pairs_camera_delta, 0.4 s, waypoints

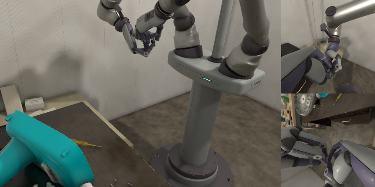R 64 -190 1040, 99 14 -6, -14 99 -3, 0, tips 18 42 113, 24 57 114, 6 32 81, -11 28 72. L 44 -209 1007, 22 45 86, 98 -7 -21, 16, tips 16 -35 137, 24 -68 138, 6 -68 138, -11 -30 82. Camera 1340, 5 -87 -49

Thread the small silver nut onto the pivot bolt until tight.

R: position x=+0 y=+0 z=+0 thumb thumb_x=+1 thumb_y=+3 thumb_z=-3 index index_x=+0 index_y=-3 index_z=-1 middle middle_x=+0 middle_y=+0 middle_z=+0 ring ring_x=+0 ring_y=+0 ring_z=+0 | L: position x=-1 y=-1 z=+0 rotation rx=-11.2 ry=-22.9 rz=-42.8 grip=+1 thumb thumb_x=+0 thumb_y=+0 thumb_z=+0 index index_x=+0 index_y=+0 index_z=+0 middle middle_x=+0 middle_y=+0 middle_z=+0 ring ring_x=+0 ring_y=+0 ring_z=+6
